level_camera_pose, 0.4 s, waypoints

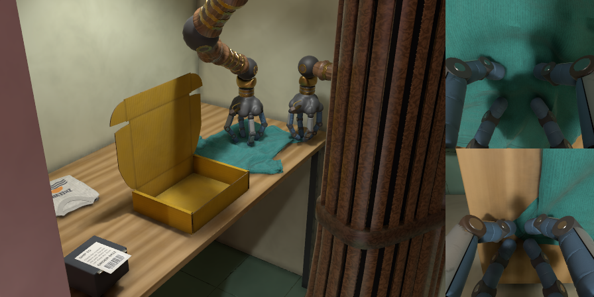R 314 809 1794, -1 100 0, -18 0 98, 22, tips 0 -21 178, 23 0 180, 0 21 179, -21 0 179. L 84 811 1782, 0 100 0, -97 0 -25, 59, tips 0 39 178, 40 -2 178, 1 -40 178, -39 -1 178. Base. Camera 829, 0 43 90, 100 1 0
R578702698499600500482500598022t500500500i500500500m500500500r500500500 L521703695500600500403500475059t500500500i500500500m500500500r500500500 B500500500

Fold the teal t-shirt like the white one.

R579703698500600500482500598026t500496500i498499498m500504500r496500500 L520703695500600500403500474057t500498500i496502499m499506498r504501499
